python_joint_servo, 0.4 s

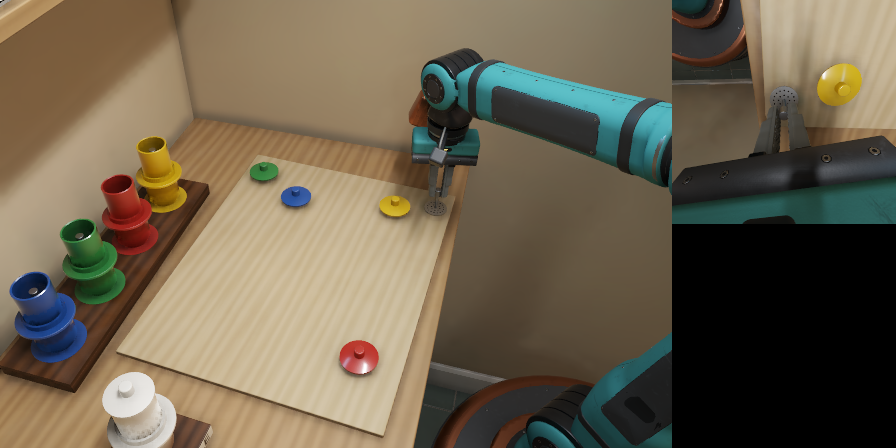R joints 21 -17 120 0 77 39, 445 -145 59, 0 0 -100, 87 50 0, 11. Camera 125 653 768, 41 -60 -69, -83 -56 0
arm.servo_j([0.360, -0.305, 2.098, -0.001, 1.351, 0.686])
arm.gripper.move(0.011)

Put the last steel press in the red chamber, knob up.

arm.servo_j([0.235, -0.260, 1.975, -0.001, 1.430, 0.811])
arm.gripper.move(0.008)
